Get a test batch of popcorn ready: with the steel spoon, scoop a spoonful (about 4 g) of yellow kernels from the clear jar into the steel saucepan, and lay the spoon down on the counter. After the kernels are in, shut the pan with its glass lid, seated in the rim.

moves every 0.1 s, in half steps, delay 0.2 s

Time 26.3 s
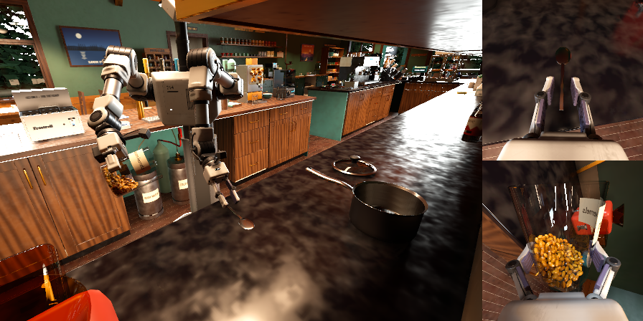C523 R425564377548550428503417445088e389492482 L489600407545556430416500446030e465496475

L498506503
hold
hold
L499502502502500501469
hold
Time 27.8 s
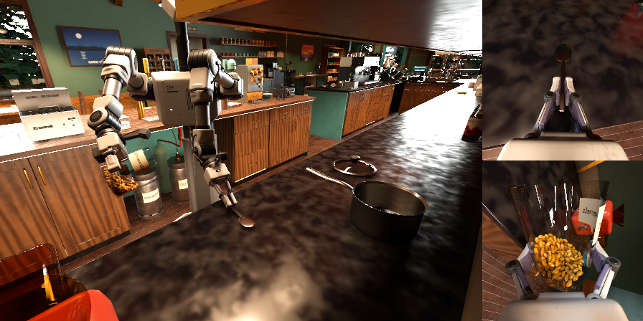C523 R425564377548550428503417445088e389492482 L489599406544556430416499446007e466496475

L517442477481464513500
L518444479478458516500
L516444485476454519500
L515448493476452522500
L513452499477452528500
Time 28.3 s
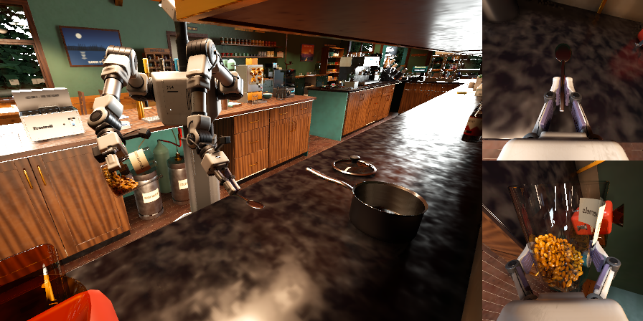C523 R425564377548550428503417445088e389492482 L492584402555552435431485429007e464488478

L510456503477452531500
L507464508478452533500
L504472511478452533500
L501476513479452535500
L497478515481454536500
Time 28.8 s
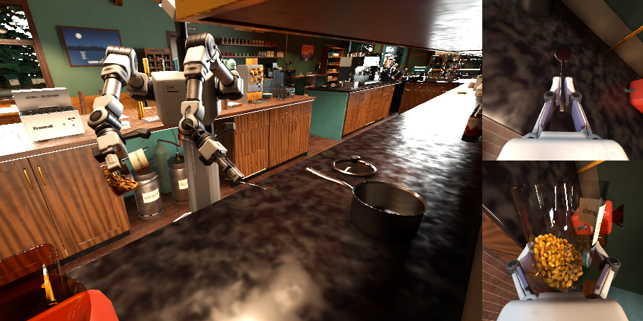C523 R425563377548550428503417445088e390492482 L495574401567556450471457414007e464484481

L495480516480454537500
L494482518480452537500
L491486518480452537500
L490486517482452539500
L487488518482452539500
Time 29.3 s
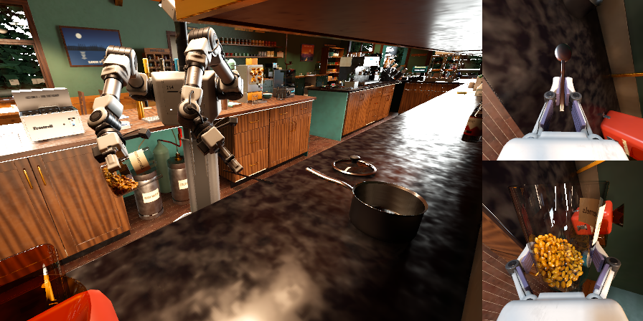C523 R425564377548550428503417445088e390492482 L495569404564569466522442422007e467479483

L485488517483452540500
L485490517484452538500
L485488514484450538500
L485488514484450538500
L483488513487450538500
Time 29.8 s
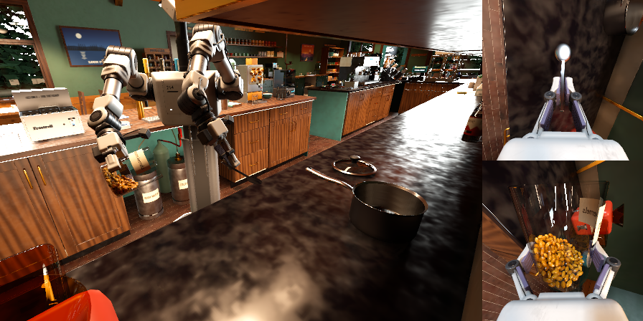C523 R425564377548550428503417445088e389492482 L492566408550584479568447450007e471475484

L483488513489450539500
L483488513490448537500
L486486512490448537500
L486484512493448537500
L486484509494448535500
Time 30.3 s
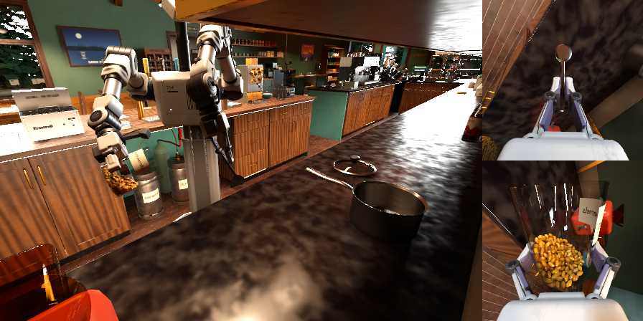C523 R425564377548550428503417445088e389492482 L488564410528595486595471492007e477471486

L487484508496448536500
L488482506497448535500
L490480507498446536500
L490480507500446537500
L492480507501448536500
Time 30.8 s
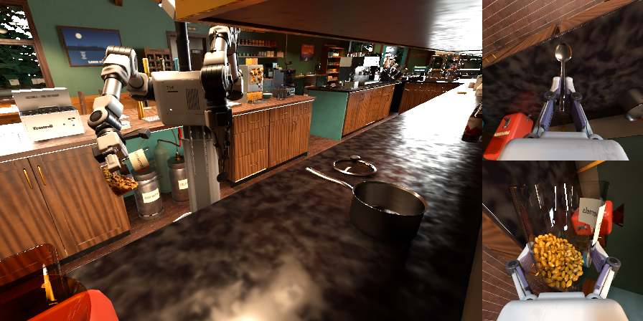C523 R425564377548550428503417445088e389492482 L484561411504599488593501537007e485467488

L494478505503446537500
L495478504506446536500
L495478504508448536500
L498478503508448536500
L500476503510450537500
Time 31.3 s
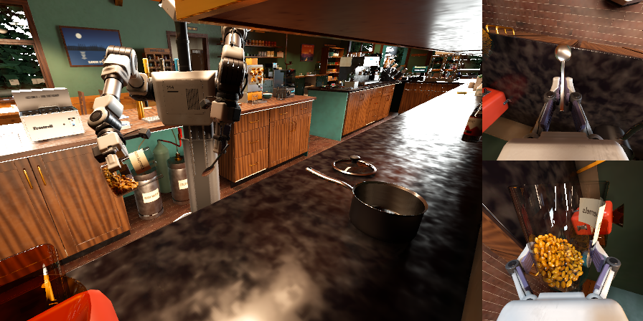C523 R425564377548550428503417445088e389492482 L483556412479597486562524574007e495464490

L503476502512448538500
L503476502513448537500
L505478504514450535500
L506476502516452536500
L509476502519452539500
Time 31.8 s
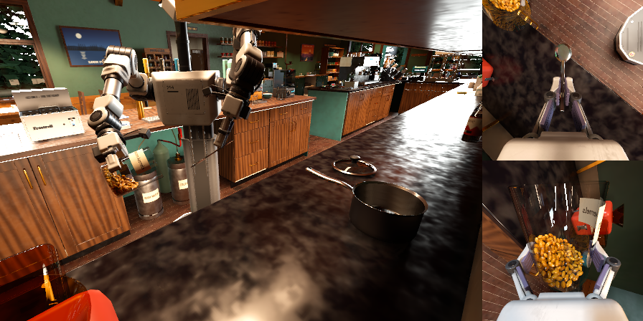C523 R425564377548550428503417445088e389492482 L483551412457588480515528595007e506463493

L510478503519454539500
L512480504518456536500
L509484502516464529500
L500488500513474522500
L485496494508482513500
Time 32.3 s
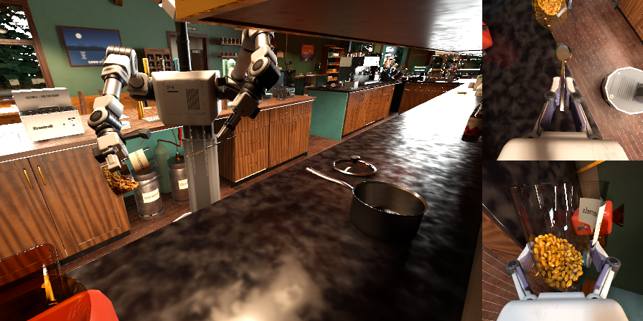C523 R425564377548550428503417445088e389492482 L486546412441576472469511594007e516464496

L471502489506490505500
L453510480504494498500
L445514474504498495500
L449514478502500494500
L463508486501500496500
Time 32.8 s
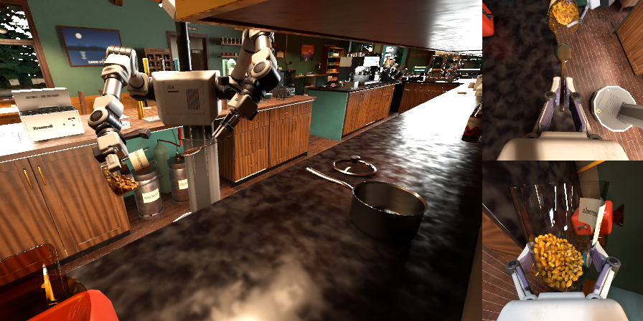C523 R425564377548550428503417445088e389492482 L482546409438572469454499589007e514465494

L481502496
hold
L499498504500500500500
hold
L498498503
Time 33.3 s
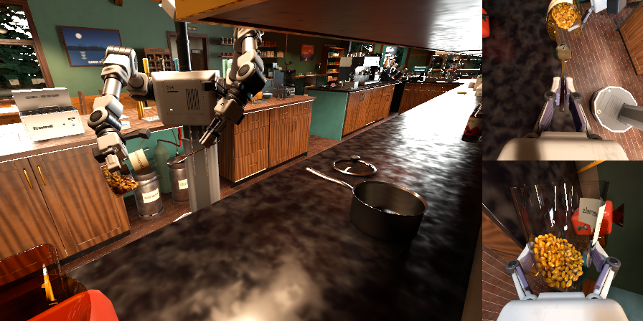C523 R425564377548550428503417445088e390492482 L474548405440574470454500589007e506466490

L493500502
L488502499
L479506495501500498500
L468512486502500497500
L457516481501500496500
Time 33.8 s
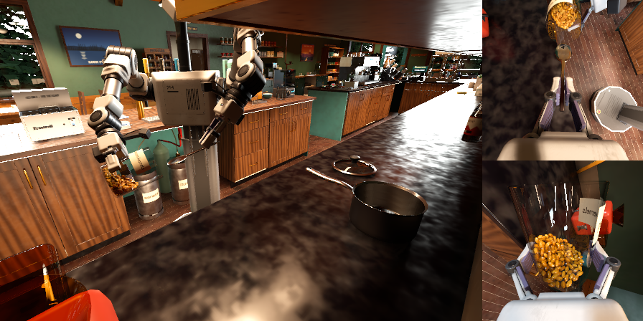C523 R425564377548550428503417445088e389492482 L474549405441575470454499589007e505467490

L453520480501500496500
L453516480501498496500
L456516482
L459510485
L463510486500500500500
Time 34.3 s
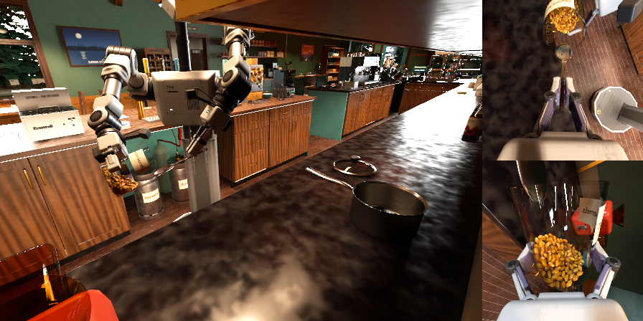C523 R425564377548550428503417445088e389492482 L464553400443577472454499589007e495471485

L465508487
L467508488
L468506486
L469506487
L471506489
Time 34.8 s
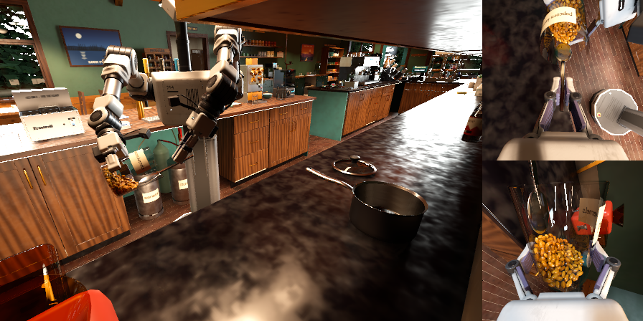C523 R425564377548550428503417445088e390492482 L455556395444578472454499589007e488476481

L468506489
L470506490
L473506490498500503500
L482504494495500506500
L493502500492500514500
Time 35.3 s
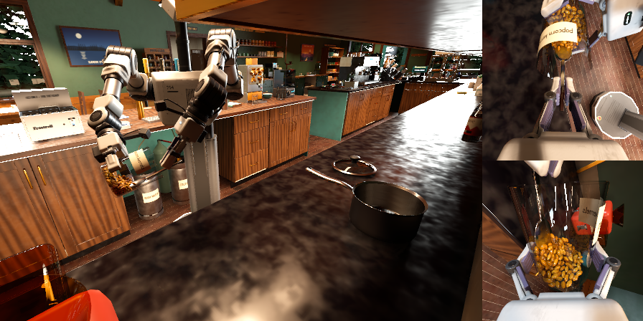C523 R425564377548550428503417445088e390492482 L448558391444578472454499589007e483481479

L502500507489500519500
L507500508485500527500
L507500508485500527500
L504500505485500527500
L500494503489500522500
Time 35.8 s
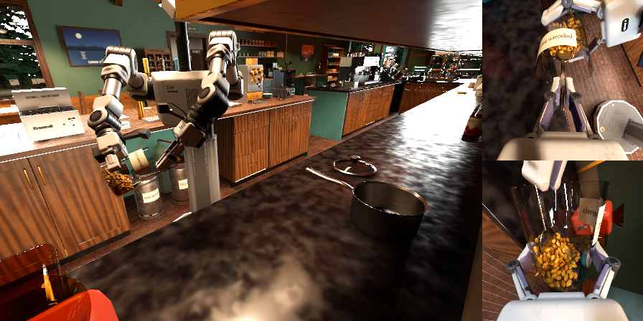C523 R425563377548550428503417445088e390492482 L446560391435568467454500589007e485482478

L500486503491500518500
L501480506494500511500
L506478509
L509478512501500498500
L513480512504500495500
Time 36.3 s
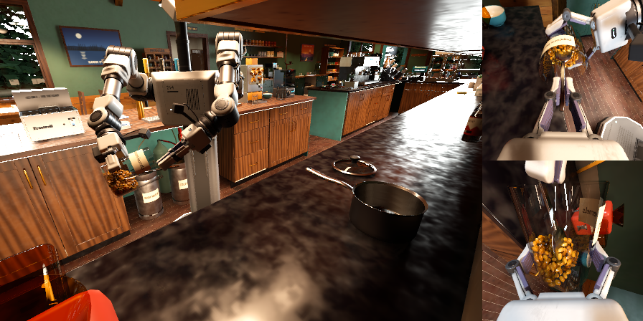C523 R425564377548550428503417445088e389492482 L447558391425553461454499589007e490483477

L516486512502500494500
L519490514501500496500
L519494514
L518498513501502498500
L513498512
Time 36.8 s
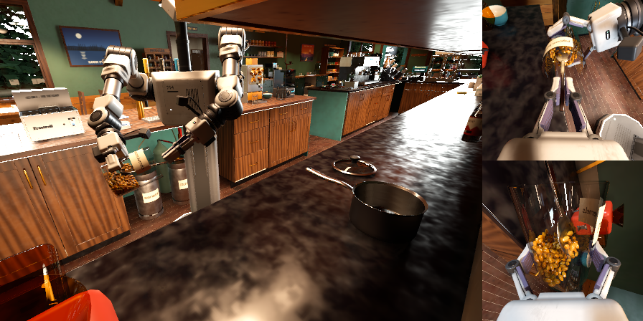C523 R425564377548550428503417445088e390492482 L451554393426556462454500589007e492479480

L512498511
L507498508
hold
L499498504
hold
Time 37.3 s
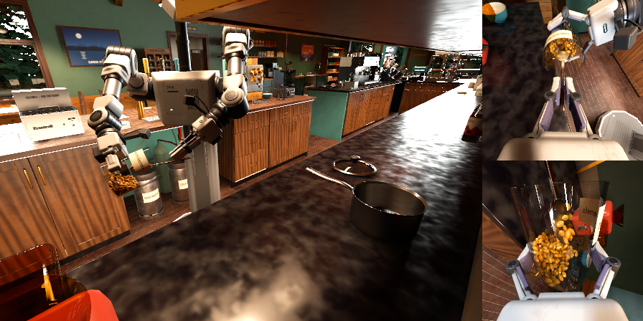C523 R425564377548550428503417445088e390492482 L455554395426556463455499589007e495477481

hold
hold
hold
hold
L496498505
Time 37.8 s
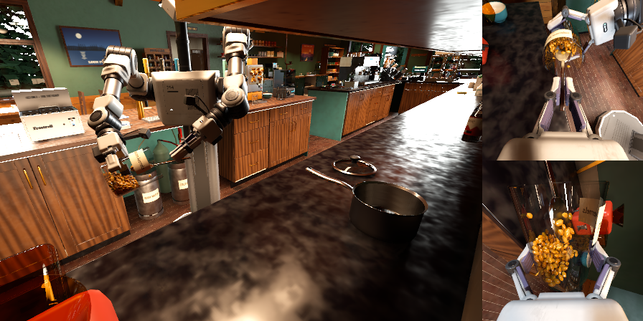C523 R425564377548550428503417445088e390492482 L455555395426556463455499589007e495477481

hold
hold
hold
L499506504
L501512506501498498500
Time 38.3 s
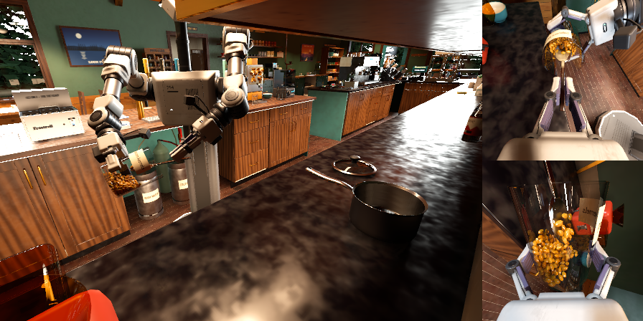C523 R425564377548550428503417445088e390492482 L455555395426556463455499589007e495477481

L498506503503498492500
L491490498506500485500
L482478497511502478500
L481474496515500473500
L479472495514500471500
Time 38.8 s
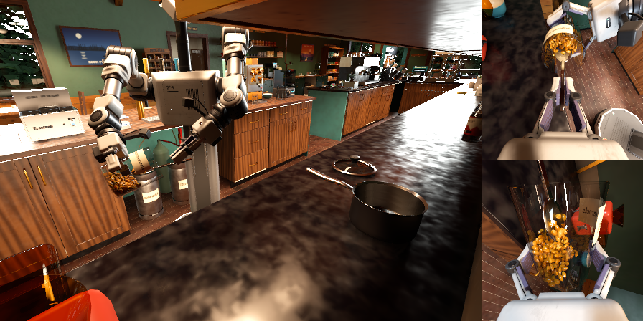C523 R425564377548550428503417445088e390492482 L455556395429560464454499589007e494477481

L480470493514500471500
L479472495514500471500
L482472494513498472500
L484474495512498474500
L487478498512500477500
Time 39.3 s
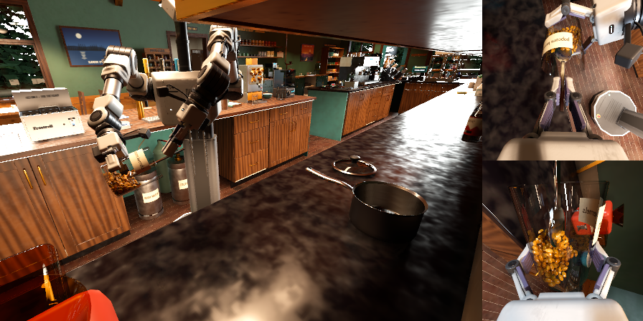C523 R425564377548550428503417445088e390492482 L450549393446580473454499589007e484476482

L490484500507500483500
L492488501506500489500
hold
L499498504
L507500508499500502500
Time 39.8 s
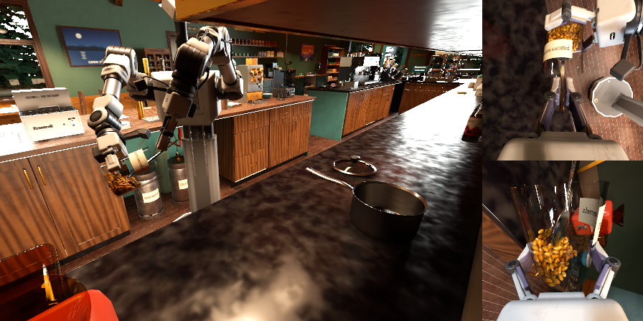C523 R425564377548550428503417445088e390492482 L447545391461590480454500589007e477479480

L515500513496500505500
L527502520497500508500
L541504525494500511500
L550506530493500512500
L552506531493500512500
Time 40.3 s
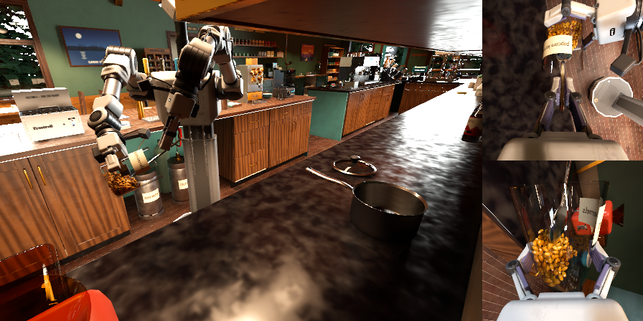C523 R425564377549550428503417445088e390492482 L450545393459589479454499589007e479477481

L550506530494500511500
L544506528494500511500
L535504523
L523502517496500505500
L510500510
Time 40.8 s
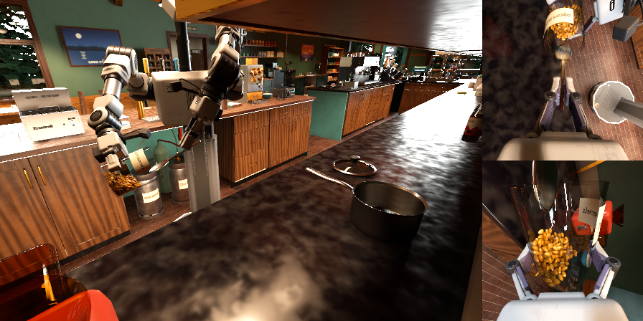C523 R425564377548550428503417445088e389492482 L462548399450583474454499589007e491469486

hold
hold
hold
L498502503499500502500
L498508503498500506500
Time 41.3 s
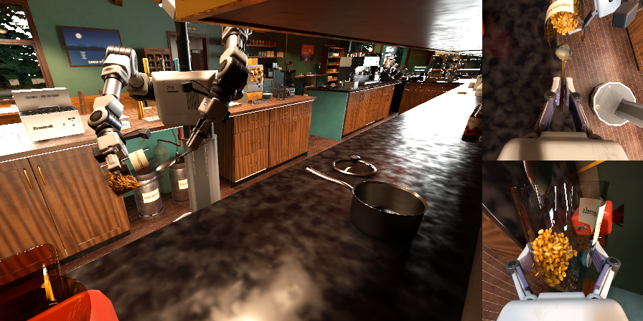C523 R425564377548550428503417445088e389492482 L466548401448581473454500589007e494468487

L494520501496500509500
L490526497496500509500
L476526492
L465518487
L459512485
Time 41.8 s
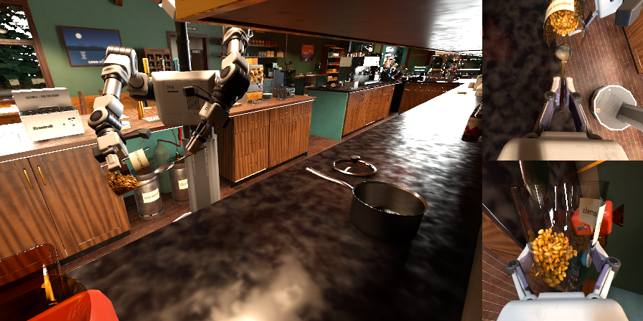C523 R425564377548550428503417445088e390492482 L465552400444578472454499589007e495470486

L461510486498500499500
L465508487
L468506486
L469506487500500500500
L468506489
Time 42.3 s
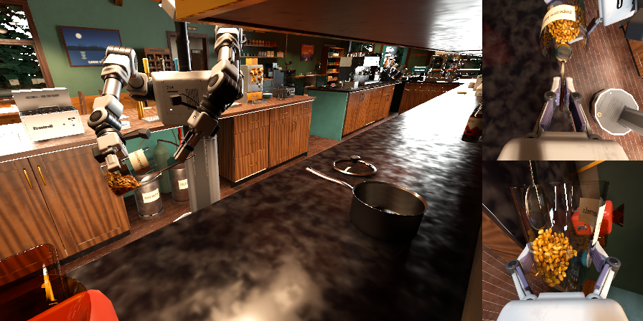C523 R425564377548550428503417445088e390492482 L456556396444578471454499589007e489475482

L468508489
L468506489
L471506489499500502500
L473506490498500503500
L485504497493500510500
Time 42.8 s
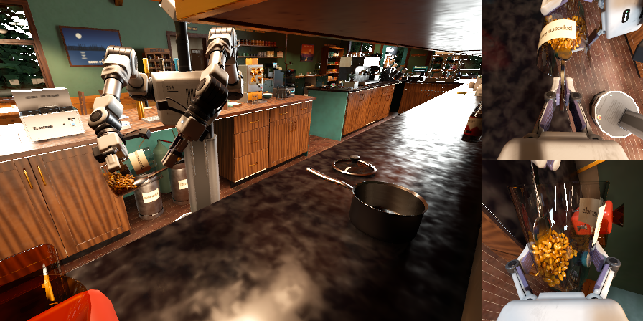C523 R425564377548550428503417445088e390492482 L449558392444578472454499589007e483480479

L498502503491500516500
L505500506488500523500
L507500508488500526500
L505500506487500528500
L504498505487500525500
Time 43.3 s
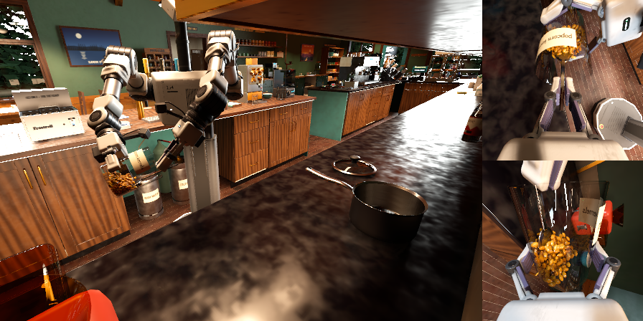C523 R425563377548550428503417445088e390492482 L446560391437571468454499589007e484482478

L499492504489500519500
L500484503492500514500
L502478507
L506476509
L512478511501500498500
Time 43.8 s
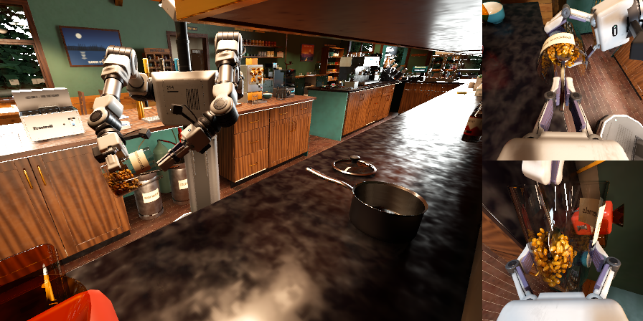C523 R425564377548550428503417445088e389492482 L447559391425555462454499589007e489483477

L515482513502500497500
L518488513501500496500
L518492513501500496500
L518496513
L516498512
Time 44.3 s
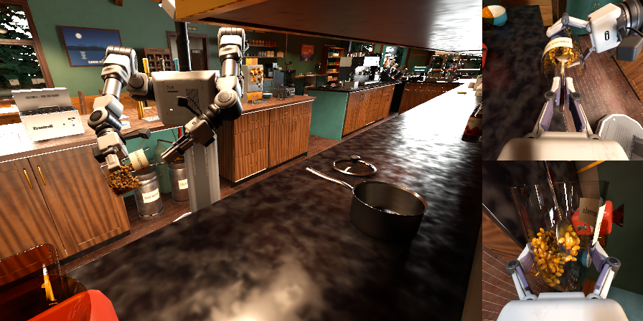C523 R425564377548550428503417445088e390492482 L450554393426555462454499589007e492479480

L513500512
L510500510
L505498506
hold
hold
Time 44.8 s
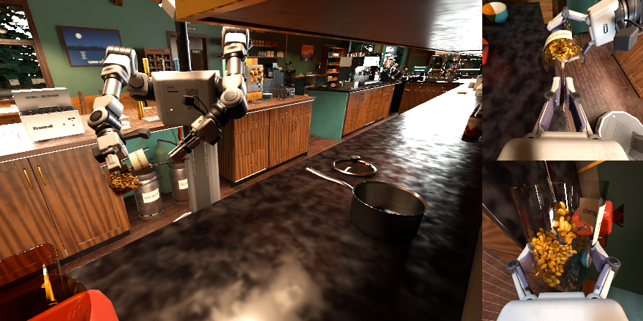C523 R425564377548550428503417445088e389492482 L455555395426556462454499589007e495477481

hold
L496496505498500499500
L496496505498500496500
L495496504495500494500
L493496502493502490500
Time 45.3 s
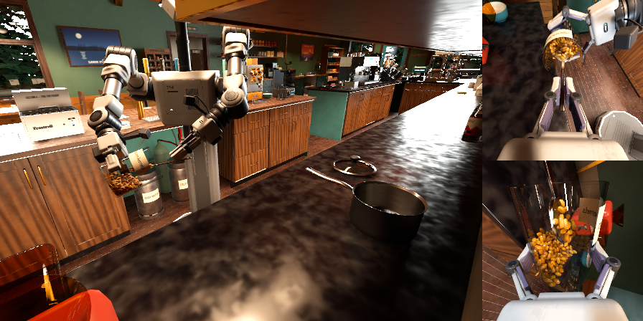C523 R425564377548550428503417445088e390492482 L455555395427556462454500589007e495477481

L489496502491502488500
L489494502491500486500
L489494502489500484500
L489492502489500484500
L490494503491502486500
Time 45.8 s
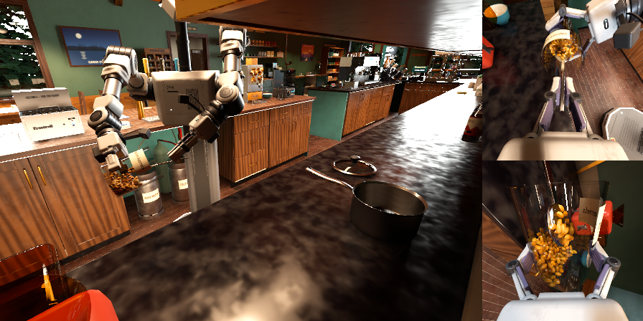C523 R425564377548550428503417445088e390492482 L453554395431560459455508589007e492475482

L492494501492500487500
L494496501494500491500
L496496502495500494500
L498498503
hold
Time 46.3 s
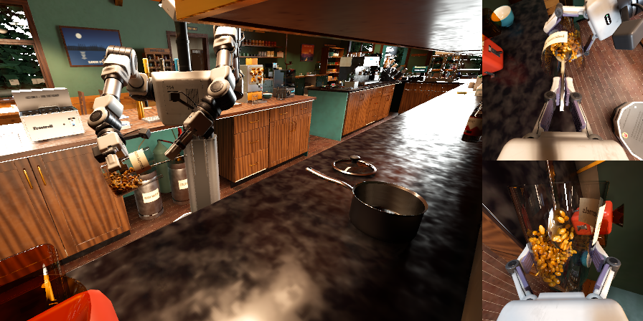C523 R425564377548550428503417445088e390492482 L452553394438565455457520588007e488472484

hold
hold
hold
hold
L498494503503500500500
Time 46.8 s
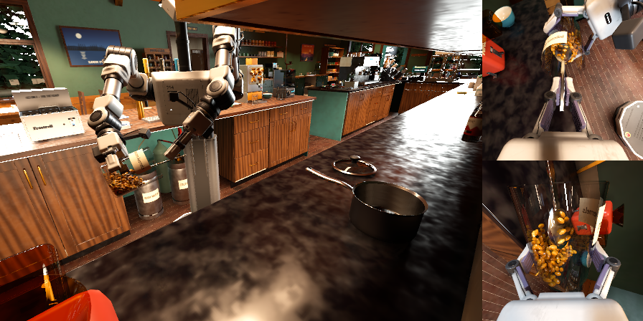C523 R425564377548550428503417445088e390492482 L451553394439565454457522588007e487472484

L496492502508498496500
L493486500514498491500
L490482497521496485500
L486476495529496481500
L486474495533494479500
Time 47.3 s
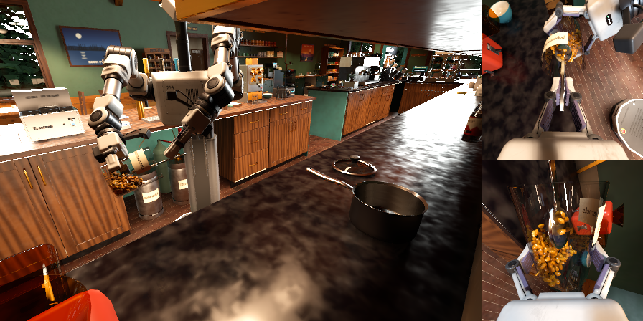C523 R425564377548550428503417445088e390492482 L451552394441569457457518589007e486471484

L486474495531494481500
L490478497527494483500
L494484498519494487500
L499488502512496491500
L507496508504498498500
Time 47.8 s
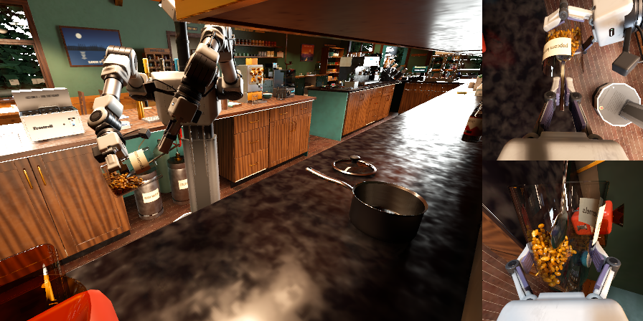C523 R425564377548550428503417445088e390492482 L448547392455586475455503589007e479476482

L518500516499500504500
L538506526494500511500
L555508533493500512500
L563510536492500514500
L561510535493500512500
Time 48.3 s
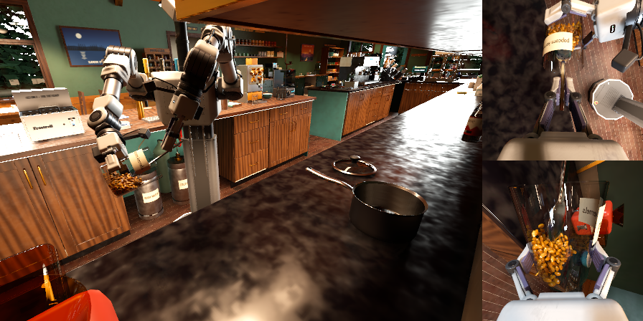C523 R424564377549550428503417445088e390492482 L451547393456587477454499589007e481475482

L549510528494500511500
L532506521497500508500
L510508510
L493510502499500502500
L478518493498500503500
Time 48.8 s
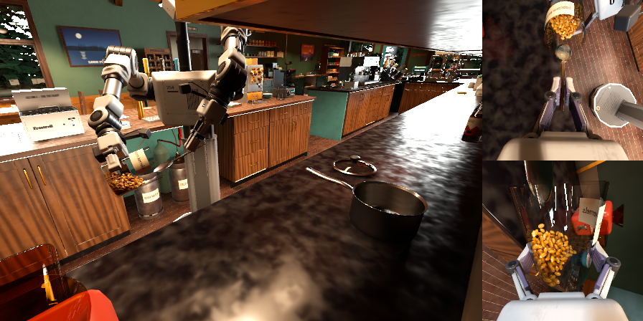C523 R425563377548550428503417445088e389492482 L465549400447580473454499589007e494469486

L468524489496500505500
L465524487
L463516486
L465510487499500502500
L467506488
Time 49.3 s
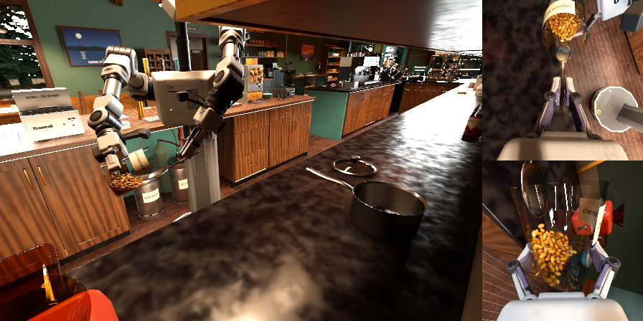C523 R425564377548550428503417445088e390492482 L460554398445578472454499589007e492473483

L468506489
L468506489
L469508487
L469508487
L469506487
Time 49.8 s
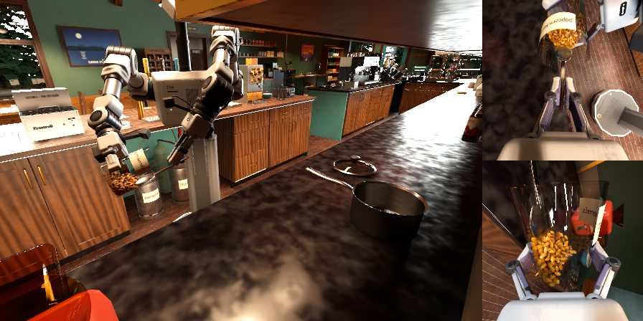C523 R425564377548550428503417445088e390492482 L452557394444578472454499589007e486477480

L472506491498500503500
L481504496496500509500
L493502502492500514500
L505500506489500522500
L507500508485500527500
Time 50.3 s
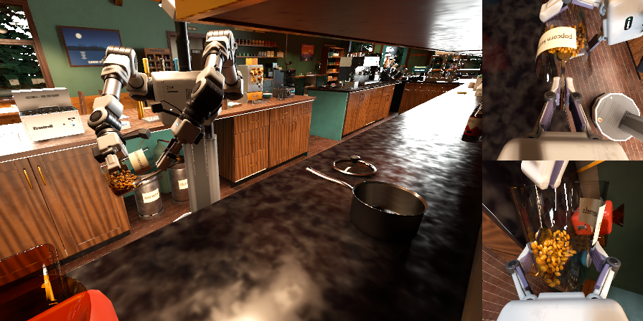C523 R425564377548550428503417445088e390492482 L446559391443577471454499589007e482482478

L507500508485500527500
L504500505487500525500
L500494503489500522500
L500486503491500516500
L501478506496500509500
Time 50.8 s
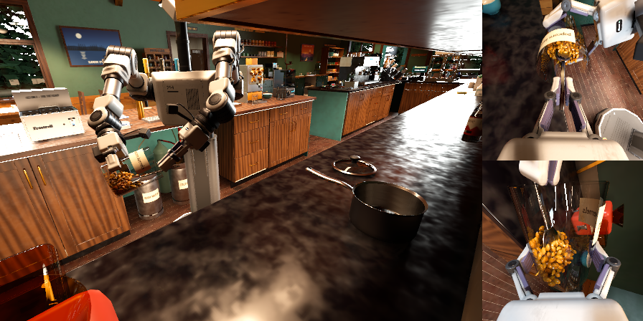C523 R425564377548550428503417445088e390492482 L447560391429560464454499589007e488482478

L504474508
L510476510501500498500
L515482513502502494500
L518488513
L518492513502500497500
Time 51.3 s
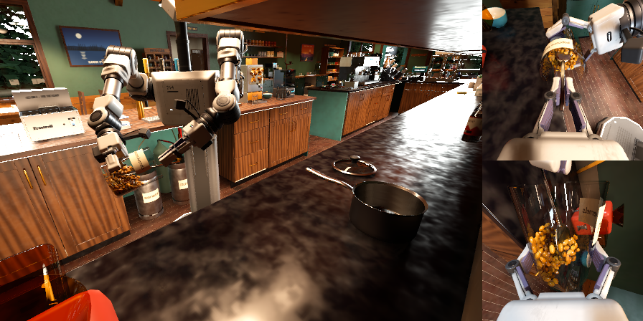C523 R425564377548550428503417445088e390492482 L448556392425554461454499589007e491481478

L518496513
L516498512
L513498512
L510500510
L504498508
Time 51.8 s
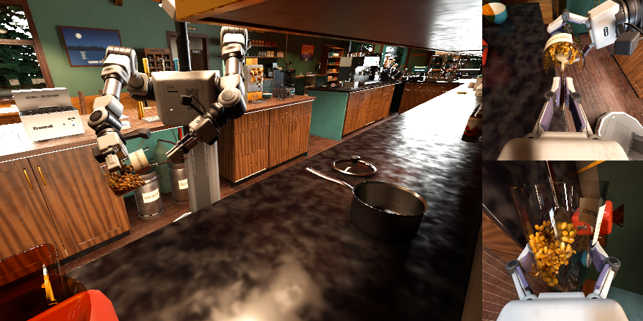C523 R425564377548550428503417445088e390492482 L453554394426556462454499589007e494478480

L501498506
hold
hold
L501498506
L505498506
